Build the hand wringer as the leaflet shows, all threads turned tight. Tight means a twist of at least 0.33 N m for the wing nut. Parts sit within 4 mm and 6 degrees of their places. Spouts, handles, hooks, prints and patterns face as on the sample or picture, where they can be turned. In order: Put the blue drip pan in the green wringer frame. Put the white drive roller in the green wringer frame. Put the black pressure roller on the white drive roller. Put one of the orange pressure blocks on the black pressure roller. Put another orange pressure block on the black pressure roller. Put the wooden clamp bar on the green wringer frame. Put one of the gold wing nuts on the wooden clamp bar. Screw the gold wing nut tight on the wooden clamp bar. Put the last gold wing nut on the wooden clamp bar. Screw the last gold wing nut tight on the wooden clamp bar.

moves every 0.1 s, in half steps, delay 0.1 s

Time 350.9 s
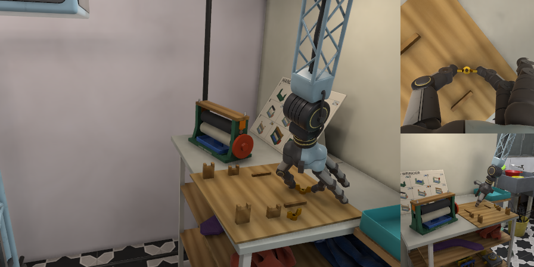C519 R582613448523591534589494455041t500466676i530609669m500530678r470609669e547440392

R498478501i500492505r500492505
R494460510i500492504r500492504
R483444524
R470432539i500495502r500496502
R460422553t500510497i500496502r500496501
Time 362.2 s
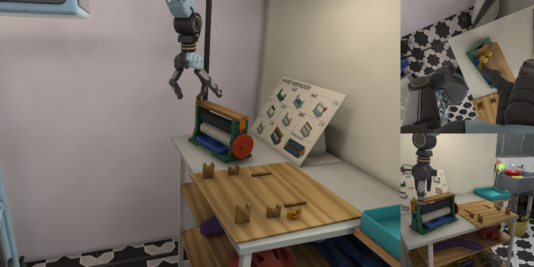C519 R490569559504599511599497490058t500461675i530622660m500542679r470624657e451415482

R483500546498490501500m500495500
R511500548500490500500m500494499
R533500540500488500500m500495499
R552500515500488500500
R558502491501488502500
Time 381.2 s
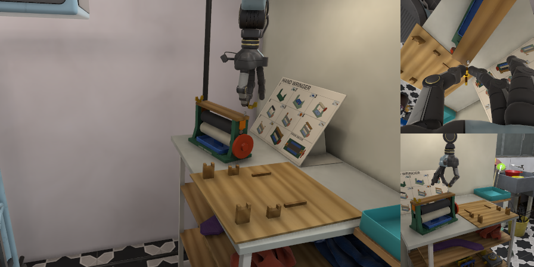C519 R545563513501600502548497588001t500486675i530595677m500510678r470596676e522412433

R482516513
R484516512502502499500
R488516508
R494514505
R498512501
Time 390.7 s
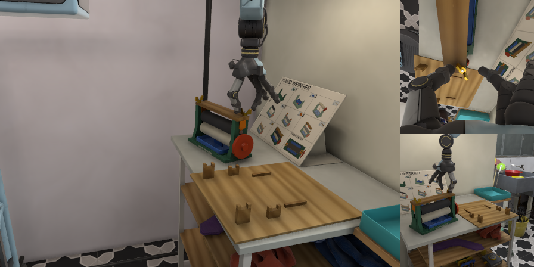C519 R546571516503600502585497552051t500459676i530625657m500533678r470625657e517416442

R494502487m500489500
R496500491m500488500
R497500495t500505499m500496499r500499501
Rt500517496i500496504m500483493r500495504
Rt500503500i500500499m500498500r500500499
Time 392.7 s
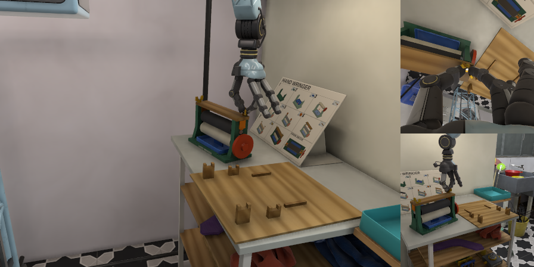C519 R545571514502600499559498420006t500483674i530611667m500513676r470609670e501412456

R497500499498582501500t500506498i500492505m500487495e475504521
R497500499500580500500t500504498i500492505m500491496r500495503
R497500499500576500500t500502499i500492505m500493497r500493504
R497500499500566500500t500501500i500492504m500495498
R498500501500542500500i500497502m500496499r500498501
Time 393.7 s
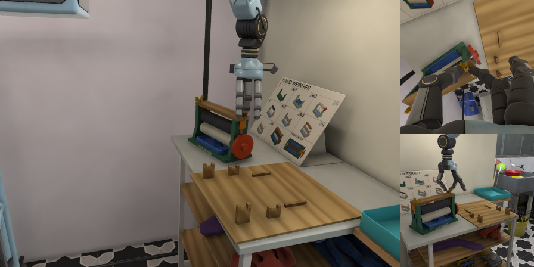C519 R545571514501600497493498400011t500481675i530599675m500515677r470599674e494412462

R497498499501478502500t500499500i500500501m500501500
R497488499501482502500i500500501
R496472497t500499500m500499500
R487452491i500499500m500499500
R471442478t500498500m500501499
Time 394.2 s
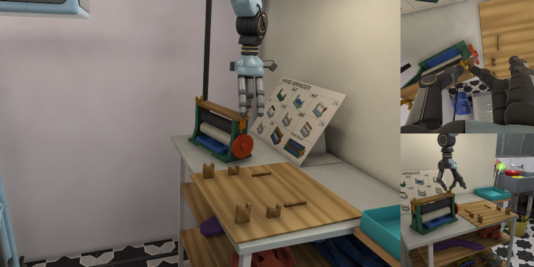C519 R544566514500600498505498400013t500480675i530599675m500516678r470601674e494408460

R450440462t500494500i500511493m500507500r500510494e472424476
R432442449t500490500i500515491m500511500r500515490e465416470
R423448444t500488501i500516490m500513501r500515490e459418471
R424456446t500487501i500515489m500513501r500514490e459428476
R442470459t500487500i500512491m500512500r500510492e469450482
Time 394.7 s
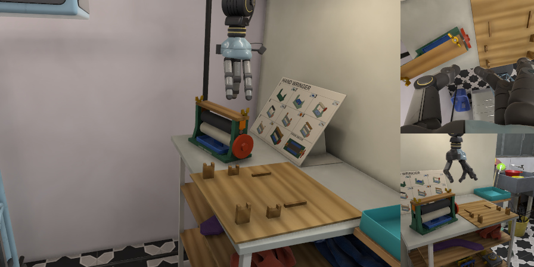C519 R527552502501600498504498400038t500468676i530616664m500530678r470618663e485387453

R464482473t500488500i500508493m500511500e481470489
R485492487t500493500r500503497e491488495
Ri500503497e497496499
Ri500503497r500501499
hold
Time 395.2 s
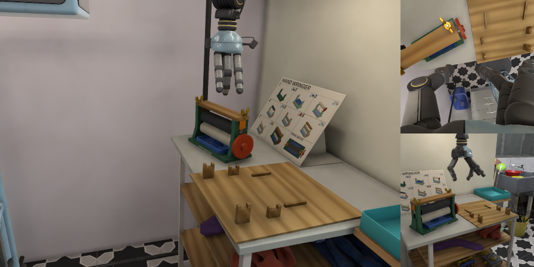C519 R523549499500600498504498400059t500458676i530621660m500540678r470624657e482383452

hold
R499500498i500503497
hold
Ri500503497
R500500500i500503497
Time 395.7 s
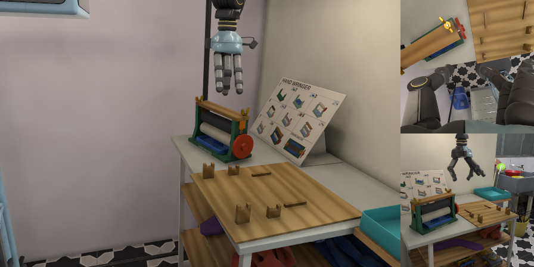C519 R522549499500600498504498400059t500458676i530619662m500540678r470624657e482383452

Ri500503497
Ri500506494
hold
hold
hold
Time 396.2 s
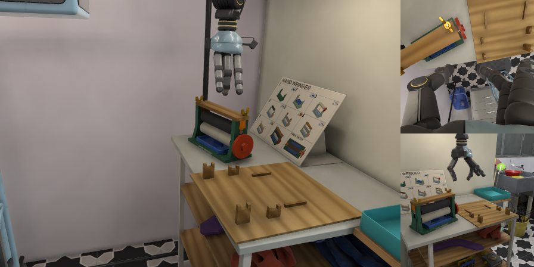C519 R522549499500600498504498400059t500458676i530618663m500540678r470624657e482383452

done
